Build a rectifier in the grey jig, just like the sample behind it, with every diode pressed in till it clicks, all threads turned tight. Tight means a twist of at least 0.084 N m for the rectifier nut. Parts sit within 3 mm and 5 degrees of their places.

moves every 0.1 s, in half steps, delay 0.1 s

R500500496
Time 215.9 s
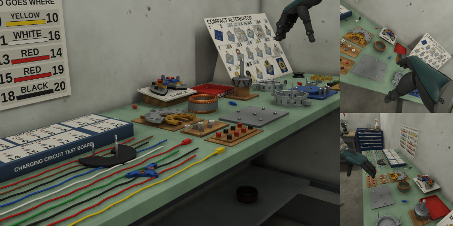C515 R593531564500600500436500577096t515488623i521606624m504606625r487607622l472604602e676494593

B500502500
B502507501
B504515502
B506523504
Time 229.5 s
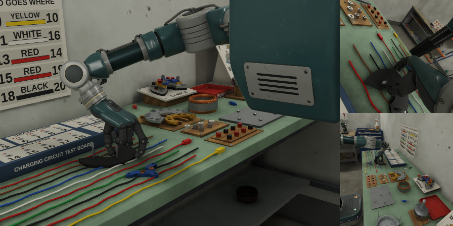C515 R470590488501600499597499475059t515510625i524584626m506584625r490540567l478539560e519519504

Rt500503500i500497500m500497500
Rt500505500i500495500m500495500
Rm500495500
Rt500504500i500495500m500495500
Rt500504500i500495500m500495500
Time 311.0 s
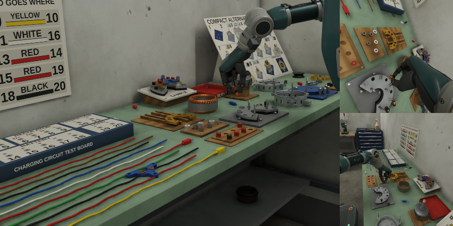C515 R549570567526593526407518531001t516536624i516559625m507545563r490543556l478542551e640505557

R482504491547528486500
R482506491547528486500e400502507
R482506493547528484500
R484506493547526484500
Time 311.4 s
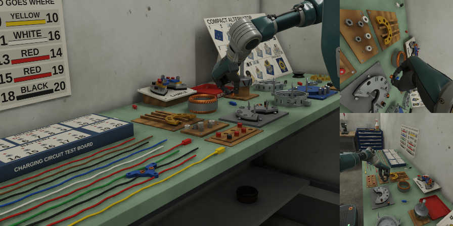C515 R546571567543576548417512555001t516536624i516559625m507545563r490543556l478542551e620506558

R486510493547526484500
R486514493545526486500
R486530493534518490500
R488556493516508495500
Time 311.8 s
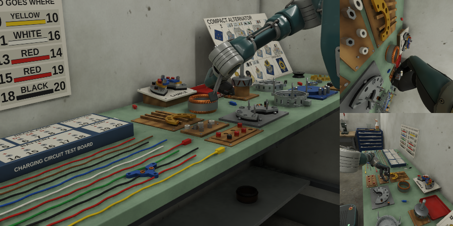C515 R543574566559555559429501570001t516536624i516559625m507545563r490543556l478542551e599512555

R494564496e473536487
R498554498e484526491
R502532498500500500500
R500514496
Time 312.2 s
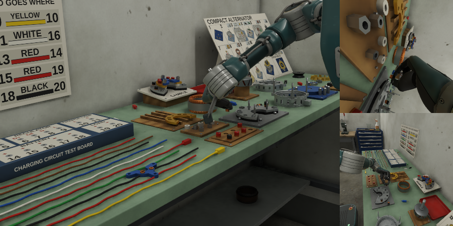C515 R542585566560553560430500571001t516536624i516559625m507545563r490543556l478542551e595518553

R500502496
hold
hold
R500504498
R500510498
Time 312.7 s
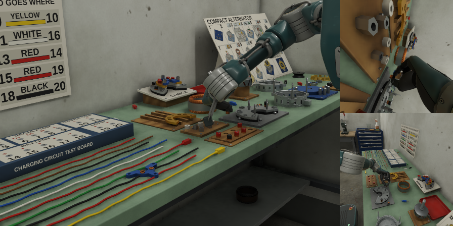C515 R542585566560553560429500571001t516536624i516559625m507545563r490543556l478542551e595519553

R500512496
R500508496
R500504496
R500500496
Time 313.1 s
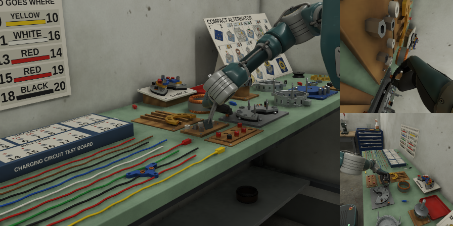C515 R542588566560553560429500571001t516536624i516559625m507545563r490543556l478542551e595520552

R500500496
R500500496t500506498i500494498
Rt500502499i500498499
Rt500499500i500501500
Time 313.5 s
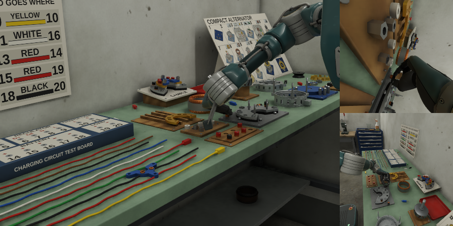C515 R542588565560553560429500571002t516536624i516559625m507545563r490543556l478542551e594520552

Rt500499500
Rt500498500i500502500
Rt500498500i500502500
Rt501494500i500506500m500500502r500499501l500499501
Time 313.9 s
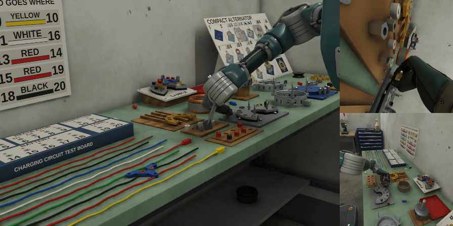C515 R542588565560553560429500571005t515534624i516561625m507545563r490543556l478542551e594520552

Rt500494500i499505500m500501504r500499502l500498504
Rm500499506r500498506l500499503
Rm499500506r500499504l501499505
Rm499499503r500499507l501499504
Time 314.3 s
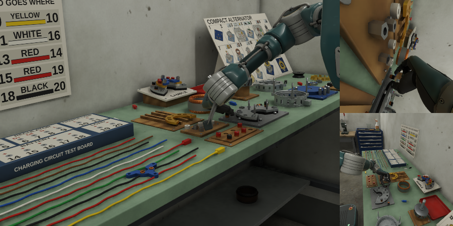C515 R542588565560553560429500571013t515528624i515567625m507545568r490541560l478540554e594520552

Rm500498504r500499505l501499504
Rm500499504r500499503l500500502
Rm500499504r500500502l500500501
Rl500500501
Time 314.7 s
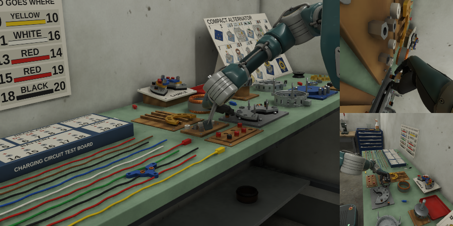C515 R542588565560553560429500571013t515527624i515567625m506543573r490540565l479539559e594520552

R500496498m500500501
R500482498
R502462498
R506442502
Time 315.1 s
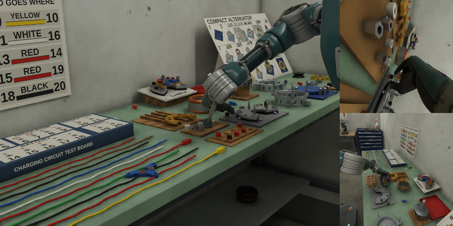C515 R542584565560553560429500571013t515527624i515567625m506543574r490540566l479539560e595518553

R512432507498500502500t500501500i500499500e527456515
R519442515487502513500t500504499i500495499r500500499
R525462521475502527500t500501500i500499500r499500500
R533476526468502536500t500504499i500495499r500500499l500500499
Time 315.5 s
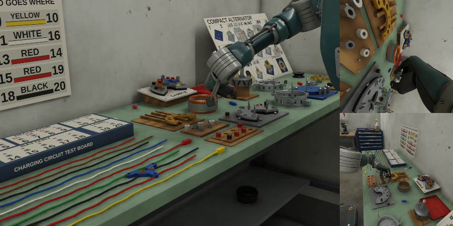C515 R545573568554564554430500571009t515530623i515564625m506543574r490540566l479539560e607511557

R537484528464502538500t500498501i500502501r500499500l501500500
R538488532462502538500r500500501
R540492534464502538500i500502500r500500501
R542496534464502540500e621492484
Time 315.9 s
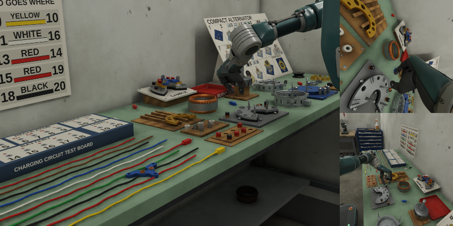C515 R553572575533589533431499572012t515528624i515566626m506543574r490540566l479539560e633509558

R544498534464502540500e619488476
R544496534464502540500e611494468
R544496534464502540500
R542498536462502538500
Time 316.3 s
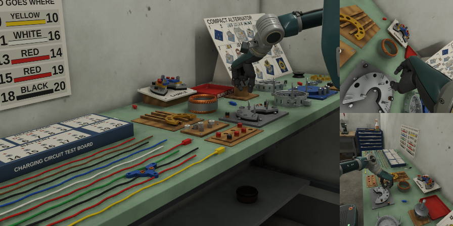C515 R560572581509599510432499573012t515528624i516565625m506543574r490540566l479539560e652507554

R542500536462502538500
R542500536464502540500
R542500534466502540500
R537504528468502538500
